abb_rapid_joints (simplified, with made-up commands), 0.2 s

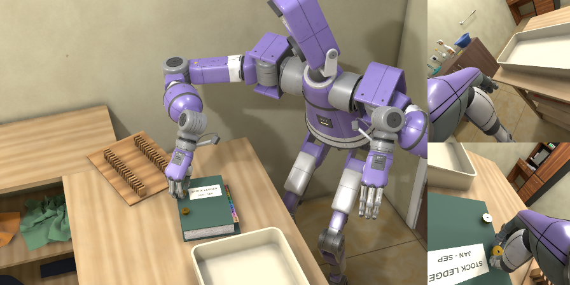R joints 112 66 -81 118 56 -68 55, 540 -239 64, 0 0 -100, 100 4 0, 15, tips 15 31 124, 24 60 125, 6 63 126, -10 43 56. L joints 90 77 -25 137 73 -103 62, 421 299 204, 0 0 -100, -97 -25 0, 96, tips 15 12 123, 21 -106 124, 4 -106 125, -13 -107 122. Torso joints 318. Base. Camera 1642 659 1378, -64 -45 -62, -55 83 -4
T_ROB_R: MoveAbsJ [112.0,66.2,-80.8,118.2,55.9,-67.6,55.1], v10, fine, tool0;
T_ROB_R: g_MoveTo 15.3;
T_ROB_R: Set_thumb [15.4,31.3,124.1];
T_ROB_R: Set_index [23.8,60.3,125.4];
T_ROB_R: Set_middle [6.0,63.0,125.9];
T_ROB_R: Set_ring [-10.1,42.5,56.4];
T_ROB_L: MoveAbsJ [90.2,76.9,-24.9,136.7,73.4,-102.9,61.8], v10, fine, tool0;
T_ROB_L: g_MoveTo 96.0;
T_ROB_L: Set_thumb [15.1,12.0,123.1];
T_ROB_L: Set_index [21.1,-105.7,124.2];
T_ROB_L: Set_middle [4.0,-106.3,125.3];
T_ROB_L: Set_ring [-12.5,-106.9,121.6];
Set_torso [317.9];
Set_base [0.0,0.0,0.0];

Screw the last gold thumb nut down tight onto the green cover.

T_ROB_R: MoveAbsJ [111.4,61.9,-80.0,119.7,49.2,-81.3,75.0], v100, fine, tool0;
T_ROB_R: g_MoveTo 0.4;
T_ROB_R: Set_thumb [16.4,48.2,118.9];
T_ROB_R: Set_index [21.8,49.9,121.6];
T_ROB_R: Set_middle [5.5,50.6,120.8];
T_ROB_R: Set_ring [-10.1,42.6,56.2];
T_ROB_L: MoveAbsJ [90.3,76.9,-24.9,136.8,73.5,-102.9,61.9], v10, fine, tool0;
Set_base [-0.1,0.0,0.0];
